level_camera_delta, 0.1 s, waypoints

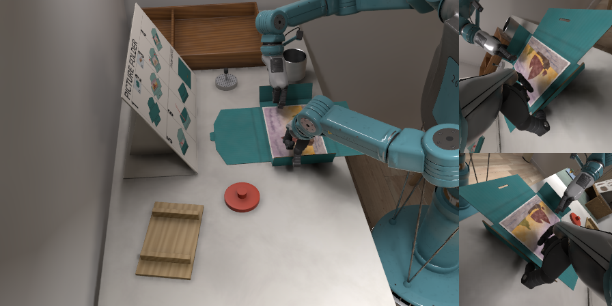R 125 909 1129, -1 99 13, 9 13 -99, 30, tips 16 15 107, 16 78 108, 6 43 74. L 142 908 889, -20 97 -15, 11 -13 -99, 31, tips 16 -15 107, 16 -78 107, 6 -44 74. Base. Camera 931, -1 71 71, 100 2 0

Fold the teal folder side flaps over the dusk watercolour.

R500507499509500501499t500500500i500500501m500500500 L499507501492497500499t500500500i500500501m500500500 B500500500
